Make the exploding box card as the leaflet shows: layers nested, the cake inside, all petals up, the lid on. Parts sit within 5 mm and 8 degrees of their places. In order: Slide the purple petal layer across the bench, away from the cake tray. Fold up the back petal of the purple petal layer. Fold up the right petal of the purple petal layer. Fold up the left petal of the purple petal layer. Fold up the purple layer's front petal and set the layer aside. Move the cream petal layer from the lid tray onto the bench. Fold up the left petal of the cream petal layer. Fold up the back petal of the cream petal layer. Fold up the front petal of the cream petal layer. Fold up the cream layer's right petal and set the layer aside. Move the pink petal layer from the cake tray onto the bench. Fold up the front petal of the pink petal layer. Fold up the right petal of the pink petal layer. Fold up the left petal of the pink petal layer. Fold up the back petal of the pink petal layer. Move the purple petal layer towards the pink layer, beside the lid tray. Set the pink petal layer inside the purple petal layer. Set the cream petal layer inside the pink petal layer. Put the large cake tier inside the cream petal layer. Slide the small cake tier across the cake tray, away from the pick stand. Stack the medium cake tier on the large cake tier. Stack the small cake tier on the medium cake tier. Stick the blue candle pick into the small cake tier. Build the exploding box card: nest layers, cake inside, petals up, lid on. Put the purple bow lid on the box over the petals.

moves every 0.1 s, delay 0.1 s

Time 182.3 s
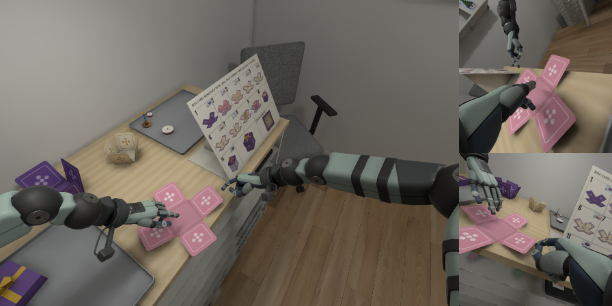C546 R508642340465590472430495571000t528566579i524593602m505534554r492531549e589566295 L449642316499600500422499438000t538427577i524399598m504462580r490455589e380577259

Lt493504501i500506503m500502487r501504473
Lm500500494
R501500499 L501500499t499502501m500499496
R500502499 L501502499t500502500m500499497
R500504499 L500506499
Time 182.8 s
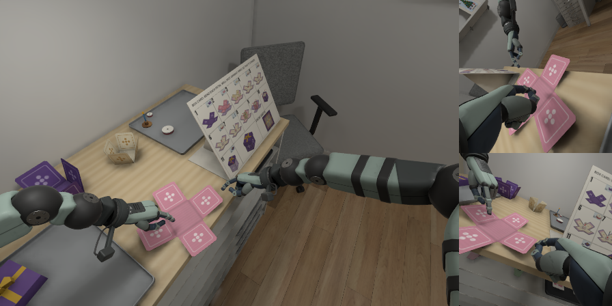C546 R508642340465590472430495571000t528566579i524593602m505534554r492531549e589566295 L449642316499600500422499438000t527433579i525407602m504467555r492469550e380577259

R500508499 L500510498500499500500
R500511499 L500514498
R499513500 L500515499500499500500
R499513500 L500515499500499500500
R499513499 L500513499
